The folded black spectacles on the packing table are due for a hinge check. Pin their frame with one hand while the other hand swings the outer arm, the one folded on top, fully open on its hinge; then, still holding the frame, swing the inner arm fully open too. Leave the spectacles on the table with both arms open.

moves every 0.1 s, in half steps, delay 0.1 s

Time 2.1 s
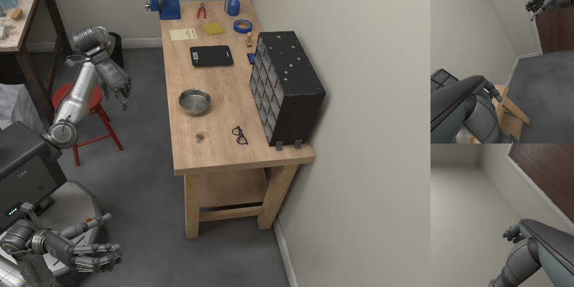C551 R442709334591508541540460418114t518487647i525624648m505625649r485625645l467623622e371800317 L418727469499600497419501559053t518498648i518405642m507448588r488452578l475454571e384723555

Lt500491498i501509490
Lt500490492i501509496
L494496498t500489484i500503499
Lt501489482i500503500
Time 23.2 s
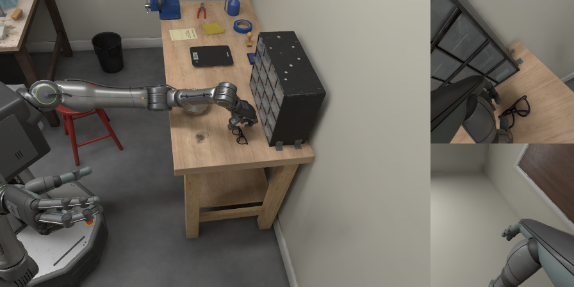C551 R442652334591508541540460418114t518487647i528624648m508625649r488547579l474546571e371742317 L540767479486598511406490468018t520469628i520419629m508449589r489453579l475454571e452747499

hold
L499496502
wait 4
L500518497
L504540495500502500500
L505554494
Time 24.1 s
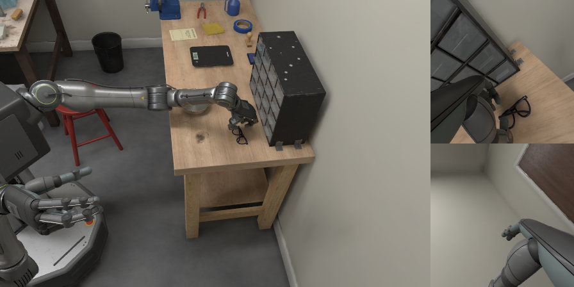C551 R442652333591508540540460418114t518487647i528624648m508625649r488547579l474546571e371742317 L540767479486598511406490468018t520469628i520419629m508449589r489453579l475454571e452747499

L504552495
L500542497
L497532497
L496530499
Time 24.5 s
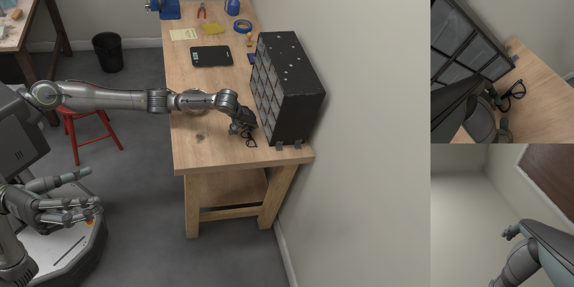C551 R442652333591508541540460418114t518487647i528624648m508625649r488547579l474546571e371742317 L541775479486598511406490468018t520469628i520420628m508449589r489453579l475454571e451751498

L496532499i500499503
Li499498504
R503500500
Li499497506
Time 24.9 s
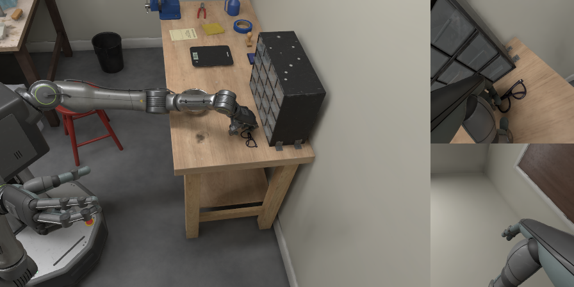C551 R441652333591508541540460418114t518487647i528624648m508625649r488547579l474546571e371742317 L542775479489599511405493468017t520469628i521421626m508449589r489453579l475454571e451752499

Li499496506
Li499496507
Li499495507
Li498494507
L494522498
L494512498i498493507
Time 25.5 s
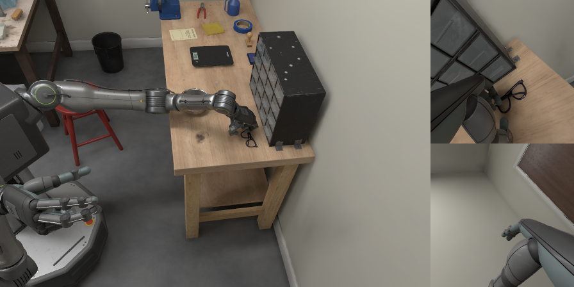C551 R441652333591508540540460418114t518487647i528624648m508625649r488547579l474546571e371743317 L542775479489599511405493468017t520469628i521421628m508449589r489453579l475454571e451752499

L495496496i498493507
L497482497i498492506
L497482497
hold
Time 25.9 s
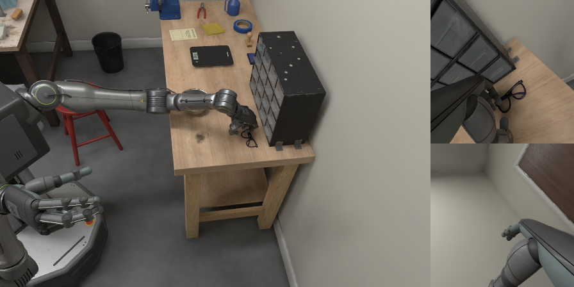C551 R442652333591508540540460418114t518487647i528624648m508625649r488547579l474546571e371742317 L542774478487599511406491469019t520469628i519417633m508449589r489453579l475454571e451751498

R493496499 Li500497500
Li501501498
Li501504496
Li501505496
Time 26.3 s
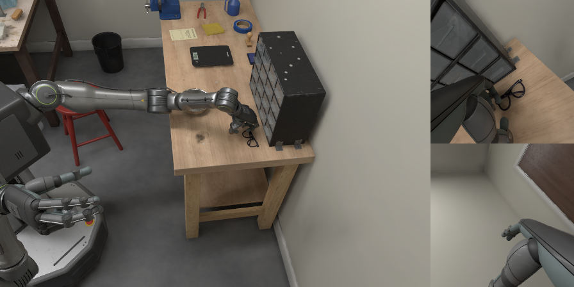C551 R442652333591508541540460418114t518487647i528624648m508625649r488547579l474546571e371742317 L542773479486598511406490469021t520470628i519414633m508449589r489453579l475454571e452750497

L497496500
L500496497501500498500
L506498484506500487500
L515502470510500477500
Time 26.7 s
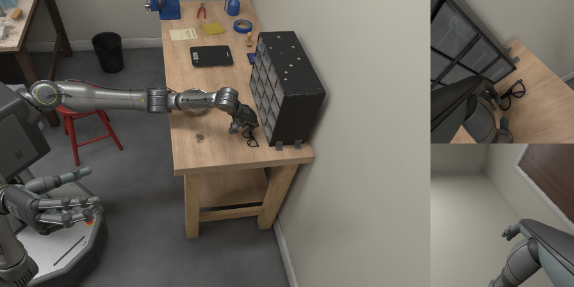C551 R442652333591508541540460418114t518487647i528624648m508625649r488547579l474546571e371742317 L542772479486598511406490469019t520469628i520418630m508449589r489453579l475454571e452749497

L516504463508500478500
R497498500 L515506468
L508508478
R496498502 L503512490
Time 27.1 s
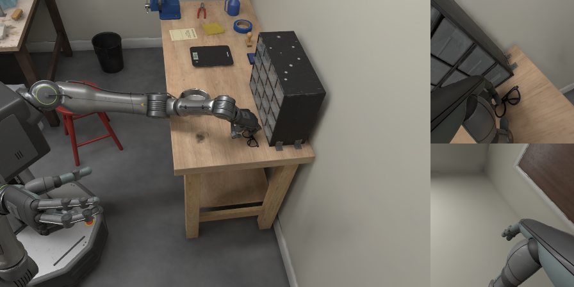C551 R442652333591508540540460418114t518487647i528624648m508625649r488547579l474546571e371742316 L545774474496599515405501468018t520469628i520418630m508449589r489453579l475454571e452754494

L500512494501500498500
L497512497
L493508496
L487508497
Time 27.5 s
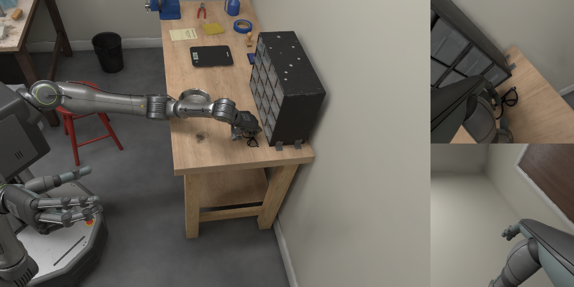C551 R442652334591508540540460418114t518487647i528624648m508625649r488547579l474546571e371742317 L546775473497599516405502468018t520469628i520418629m508449589r489453579l475454571e451755493

L478506495
L468506494i500500501
L462506492
L458506490i500500502
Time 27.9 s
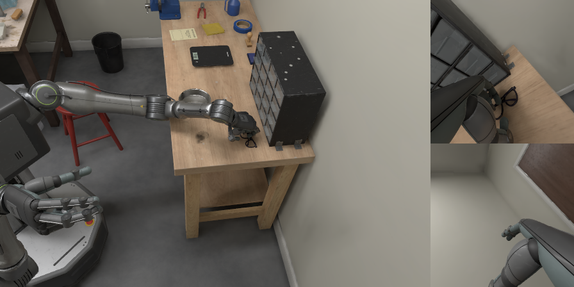C551 R442652333591508540540460418114t518487647i528624648m508625649r488547579l474546571e371742317 L543775472498599516405503468018t520469628i520419628m508449589r489453579l475454571e451756494

L461506490
L462504492
L473502495
L484496497
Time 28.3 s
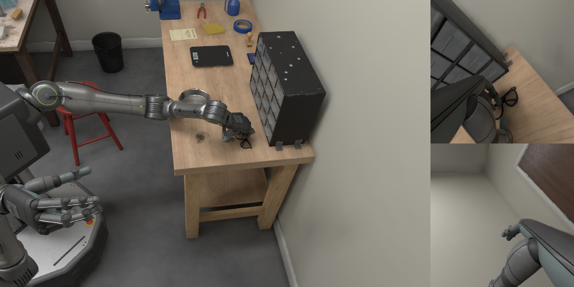C551 R442652334591508541540460418114t518487647i528624648m508625649r488547579l474546571e371742317 L537775470498599516405503468018t520469628i520419629m508449589r489453579l475454571e449759497

L494486500
L505476504499500504500
L519468511490496512500
L534464516480492520500
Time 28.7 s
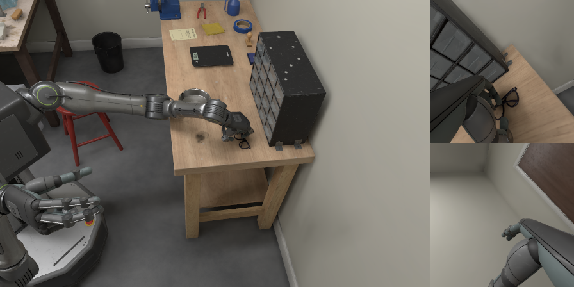C551 R442652334591508541540460418114t518487647i528624648m508625649r488547579l474546571e371742317 L537774470496599515405501468018t520469628i520419630m508449589r489453579l475454571e449758497

L530472515482492518500i500500499
L516482509488496511500
hold
hold
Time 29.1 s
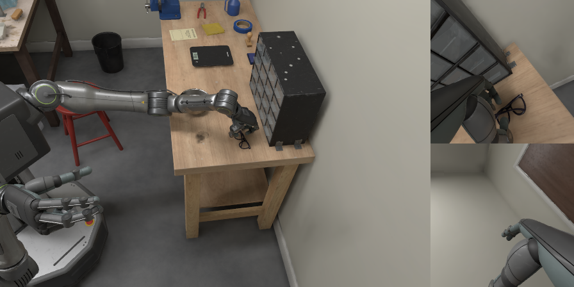C551 R442652334591508540540460418114t518487647i528624648m508625649r488547579l474546571e371742317 L541770472486599506407489465018t520469628i520419630m508449589r489453579l475454571e453749494

L497496500
hold
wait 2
L503514500498500499500
L508530499
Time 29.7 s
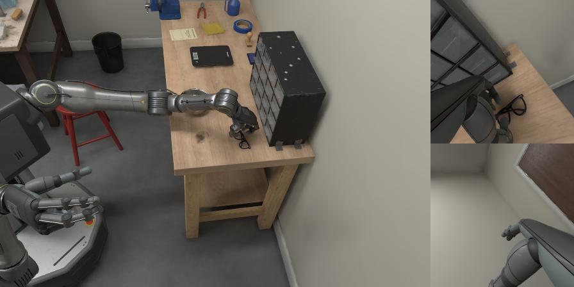C551 R442652334591508541540460418114t518487647i528624648m508625649r488547579l474546571e371742317 L541770472487599506407490466018t520469628i520419629m508449589r489453579l475454571e453749494

L511540499
L508538499
L503532500
L500524500
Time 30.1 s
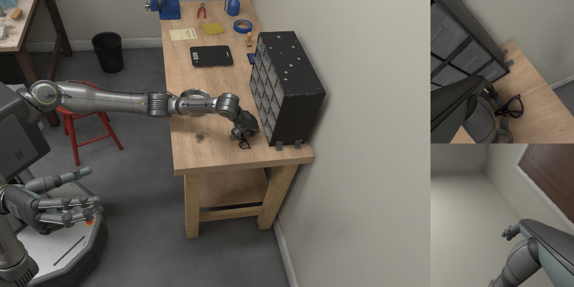C551 R442652334591508540540460418114t518487647i528624648m508625649r488547579l474546571e371742317 L543776472487599505407489466018t520469628i520419629m508449589r489453579l475454571e453751493

L499516502
L497510500
hold
L497508500499500502500
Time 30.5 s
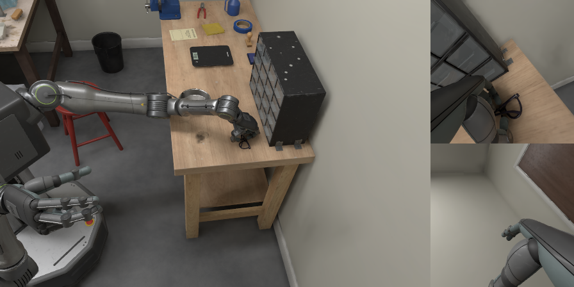C551 R442652334591508540540460418114t518487647i528624648m508625649r488547579l474546571e371742317 L543778472488599505407490466018t520469628i520419628m508449589r489453579l475454571e452753493

hold
Li500498502
Li499498503
hold
Li499497503
L496506499i499497503
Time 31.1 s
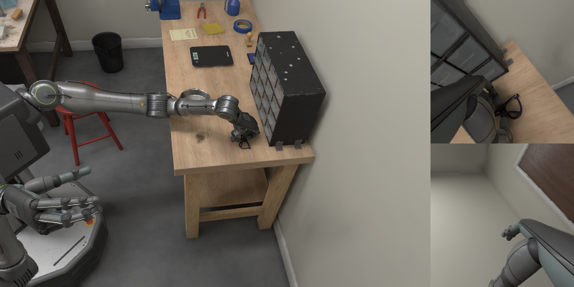C551 R442652334591508541540460418114t518487647i528624648m508625649r488547579l474546571e371742317 L544778472488599505407491466017t520469628i520420629m508449589r489453579l475454571e452753494

L496504499t500498500i500500502
Lt500495500i500504501
hold
Lt500496500i500504501
L494504500i500504501
Li500504501
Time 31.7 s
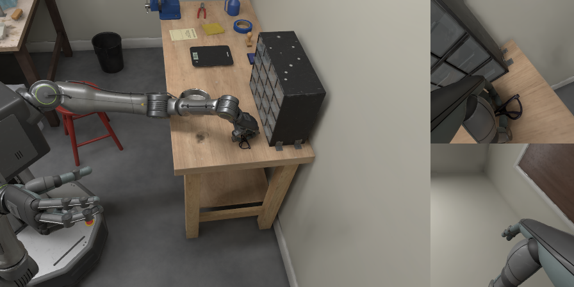C551 R442652334591508541540460418114t518487647i528624648m508625649r488547579l474546571e371742317 L544778472488599505407490465011t520465628i521423629m508449589r489453579l475454571e452753493

Lt500498500i500505501
Lt500498500i500505501
Lt500497500
Lt500501499i500500499
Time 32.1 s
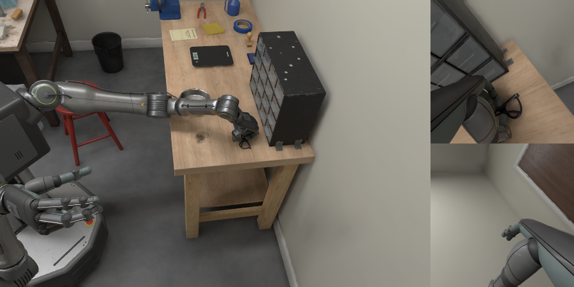C551 R442652334591508540540460418114t518487647i528624648m508625649r488547579l474546571e371742317 L544778472488599505407490466007t520463628i521427630m508449588r489453579l475454571e452753494

Lt500499498i500502498m500500498r500499498l500499498
Lm500500496r500500496l500500497
L496502499i500502500
L496494499m500500496r500500496l501500497
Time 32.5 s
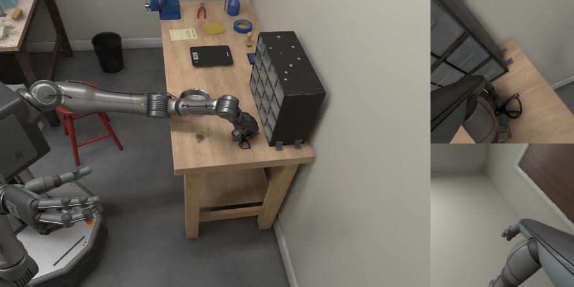C551 R442652334591508540540460418114t518487647i528624648m508625649r488547579l474546571e371742317 L544778472488599505407490466007t520463627i521428628m508448587r489452577l475453569e452753494

L496486499t501498500m500500496r500500497l501499497
L496476499i500502500m500500496r500499497
L496466502m500500497r499499497l500499498
L496458502i500503499m500499497l500499498
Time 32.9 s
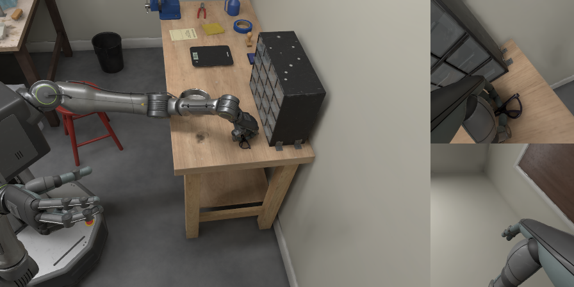C551 R442652334591508540540460418114t518487647i528624648m508625649r488547579l474546571e371742317 L543777472487599505407489466007t521462627i521428629m508448581r489452573l475453566e452752493

L496458502t500498499r499499498
L496468499
Lt500497499r500499499
hold
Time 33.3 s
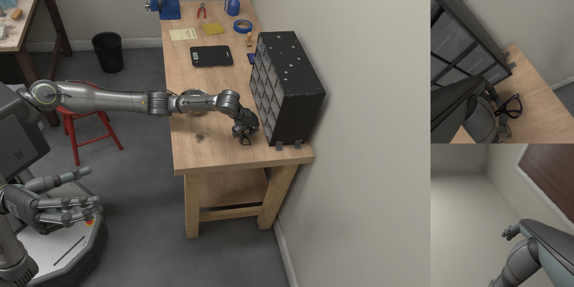C551 R442652334591508540540460418114t518487647i528624648m508625649r488547579l474546571e371742317 L543771472487599505407489466007t521462627i521428629m508447579r488451570l475452564e453749493

hold
L497496500
hold
Rt500502501i500496501m500498500 L497494497
R491496498501500498500t500505501i500492501m500495500 L491484479497504500500
R490494497t500508501i500490500m500492500 L481470457492510501500
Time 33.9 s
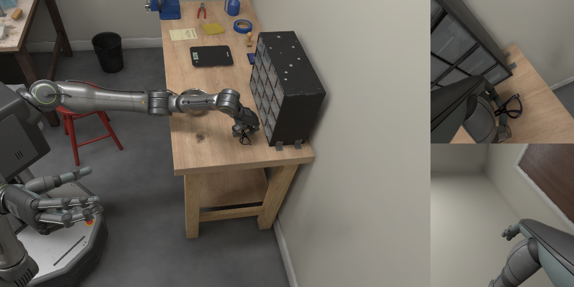C551 R442652334591508541540460418114t518487647i528623649m508624649r488547579l474546571e371742317 L543771472487599505407489466007t521462627i521428629m508447579r488451570l475452564e453748493

R484490494503498497500t500510501i500490500m500490500 L469454431487516500500
R481488494504498495500t500510500i500490500m500489500 L461442414482522500500
R477488493504498495500t500507500i500490500m500489500 L456436404479526500500
R478488492505496494500i500489500m500489500 L453434402477528502500
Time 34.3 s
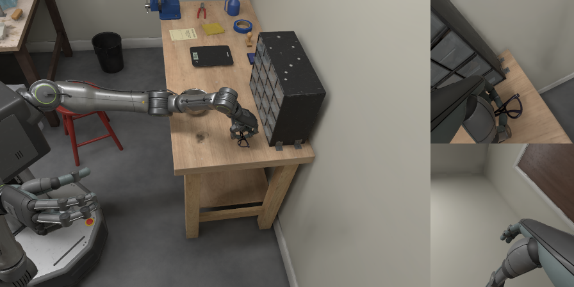C551 R441651333591507541540461417096t518498649i528610649m507613649r488547579l474546571e370742315 L540765463487599500405488473007t521462627i521428629m508447579r488451570l475452564e454748492

R477488490507496492500t500501498i500489500m500489500 L450432402476528503500
R475490489508494491500t500505500i500495500m500489500 L448432400475528502500
R474492488511494491500t500508500i500495500m500495500 L447432402475530502500
R475492486512494489500t500511500m500495500 L446432403475530502500
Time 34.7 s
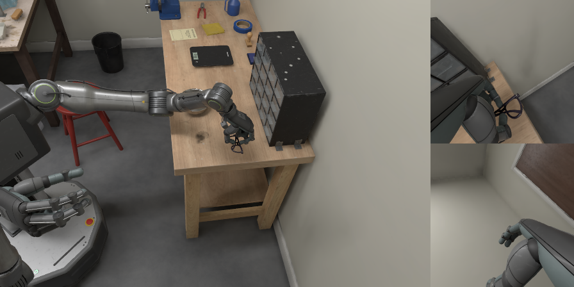C551 R438649332590502543541462417077t518503648i528597649m507599649r488547579l474546571e369742312 L533755447486599490402485489007t521462627i521428629m508447579r488451570l475452564e455745490

R476494485512494489500t500511500 L446432406473532503500
R478496486510494488500t500503500i500498500m500496500r500500499 L444432405473530503500
R480500486510494488500t500510499i500493499m500493498r500501497l501500498 L443432407475530502500
R483502486510494488500t500501500i500499500m501500500r500501500l501500500 L443432407475530502500
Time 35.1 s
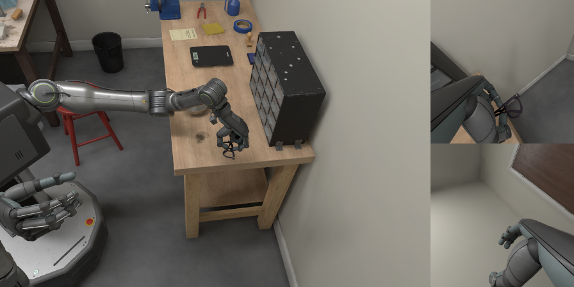C551 R434648330589494546541465416062t518514648i528594649m507594649r488547579l474546571e366744309 L525745432482596480402484508007t521462627i521428629m508447579r488451570l475452564e456742487

R485502487513494488500t500503500i500499500m500501500r500500501 L443430407475532502500
R486504485513494488500t500499500i500504500m500504501l500500501 L442430408475532502500
R488506487513494488500i500502500 L440428407476530500500
R489506485510494488500 L440430407477530502500
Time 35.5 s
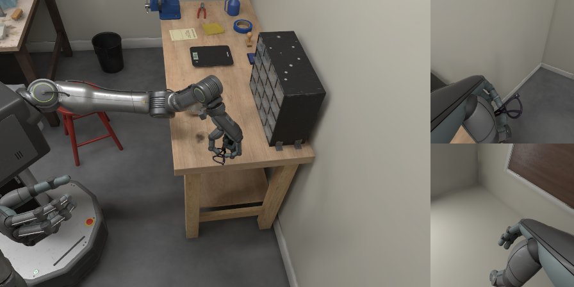C551 R432649328586485548542468415058t518517648i528592649m508593649r488548579l475546571e364749308 L516735416478593471405485526007t521462627i521428629m508447579r488451570l475452564e458739482

R489508485510492488500 L439428405477530502500
R490508487510492488500 L437428407477530502500
R492508485513492488500 L436428406477528502500
R493508486513494488500 L436428408479528500500
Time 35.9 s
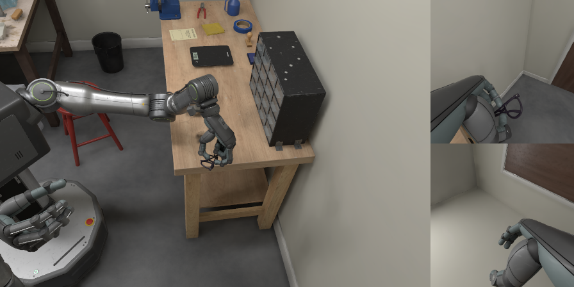C551 R431650326583477550543470415059t518517648i528594649m508594649r488548579l475546571e361753307 L507724401472589464410489543007t521462627i521428629m508447579r488451570l475452564e459736474

R496508486513494488500 L435428407479528500500
R496510486510494488500 L435426407479528500500
R497512485510494488500 L433426406479528500500
R497512485510494488500 L433426406480526502500
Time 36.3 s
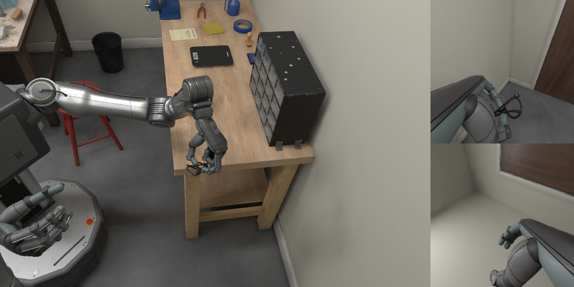C551 R430651324580468551544473414059t518517648i528594649m508594649r488548579l475546571e360758307 L497713386466584459418495557007t521462627i521428629m508447579r488451570l475452564e460732465

R499512483512494489500 L432424405480526502500
R500512484513492488500 L432424405482526500500
R500512484512492489500 L430422403482524500500
R502514483512492486500 L430424403483524501500
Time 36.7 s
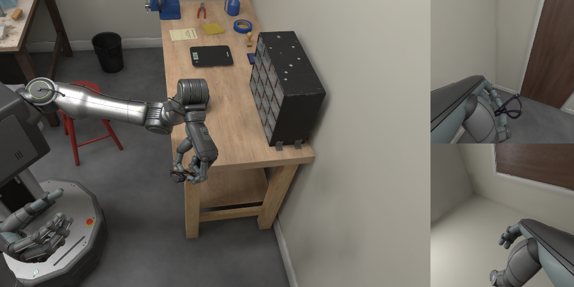C551 R431652321576460552545476414059t518517648i528594649m508594649r488548579l475546571e358763308 L486701371459580456428501569007t521462627i521428629m508447579r488451570l475452564e459727453

R503512484510494488500 L430422403483522501500
R504512483510494488500 L430422403484522500500
R507512482512494489500 L429422402484522500500
R508512481512494489500 L430422400484520500500
